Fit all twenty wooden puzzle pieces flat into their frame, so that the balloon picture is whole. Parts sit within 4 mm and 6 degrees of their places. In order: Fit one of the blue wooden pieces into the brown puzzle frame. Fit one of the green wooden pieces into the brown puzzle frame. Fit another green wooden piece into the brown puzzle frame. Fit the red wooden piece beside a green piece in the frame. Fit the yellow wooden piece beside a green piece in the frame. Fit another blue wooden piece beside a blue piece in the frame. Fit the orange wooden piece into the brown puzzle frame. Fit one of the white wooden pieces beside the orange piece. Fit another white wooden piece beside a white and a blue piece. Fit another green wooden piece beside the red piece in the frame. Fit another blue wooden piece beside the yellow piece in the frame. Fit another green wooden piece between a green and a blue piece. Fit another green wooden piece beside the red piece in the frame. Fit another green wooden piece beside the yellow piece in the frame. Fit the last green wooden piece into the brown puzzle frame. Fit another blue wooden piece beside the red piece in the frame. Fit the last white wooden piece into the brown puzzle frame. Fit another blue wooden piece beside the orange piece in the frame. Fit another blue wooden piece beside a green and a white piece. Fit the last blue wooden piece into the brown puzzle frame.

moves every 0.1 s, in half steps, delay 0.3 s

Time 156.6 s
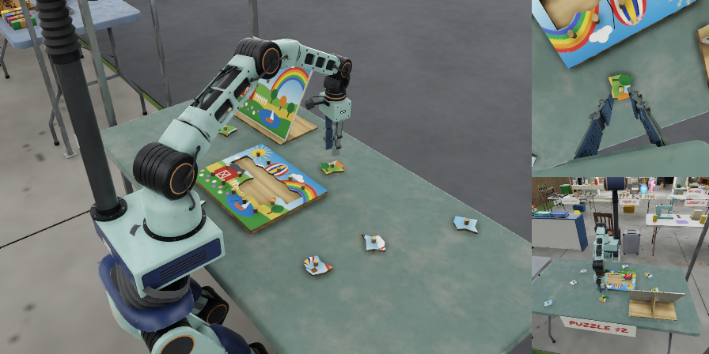C537 R545738600499600500456500590034e489634542

hold
hold
R500518500
R500536500
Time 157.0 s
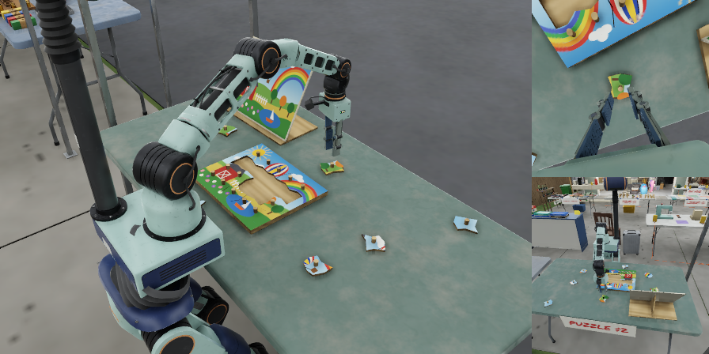C537 R545738600500600500456500590034e489633542

R500552500
R500556500
R500550500
R501536502
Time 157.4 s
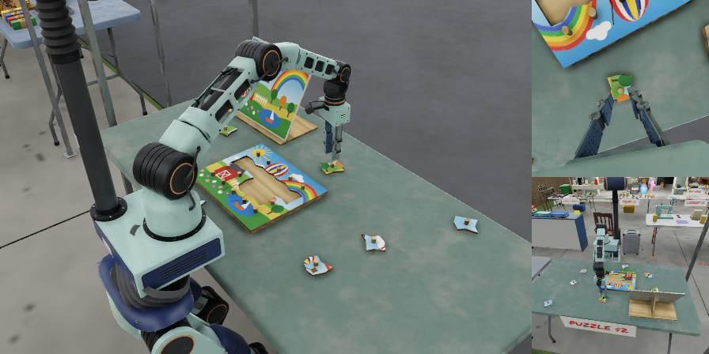C537 R545745600500600500456501590034e490637543

R501518502
R498506501
hold
R500500500500500500466
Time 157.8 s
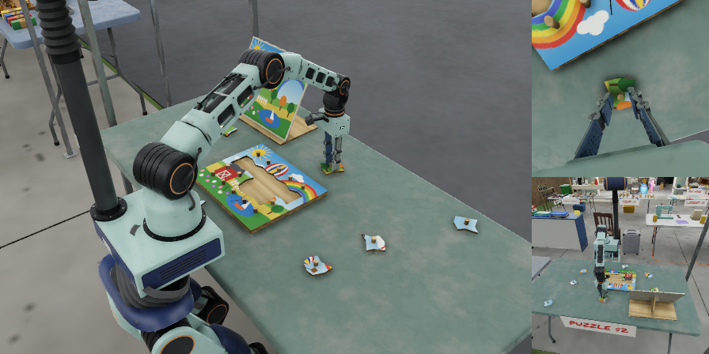C537 R545753600500600500456501590034e491642544

hold
R500500500
hold
hold
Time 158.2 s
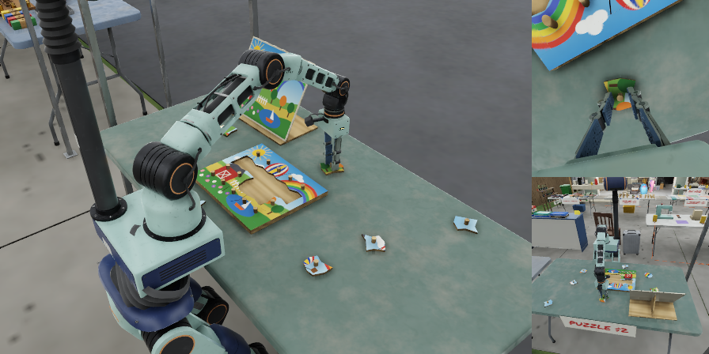C537 R545753600500600500456501590023e491642544

hold
hold
hold
R500484500
